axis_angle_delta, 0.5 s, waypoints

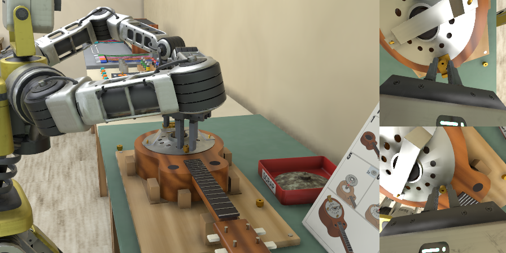R 370 -177 94, 0 0 -100, 53 -85 0, 23. L 415 -15 97, 0 0 -100, -62 78 0, 23. Base. Camera -146 -1092 485, 47 82 -31, 87 -50 0

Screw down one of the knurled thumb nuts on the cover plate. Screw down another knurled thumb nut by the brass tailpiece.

right position: 0.0 0.0 0.0; rotation: 0.00 0.00 -1.00 56.6; gripper: 0.0
left position: 0.0 0.0 0.1; rotation: 0.00 0.00 -1.00 56.6; gripper: 0.0
base: 0.0 0.0 0.0
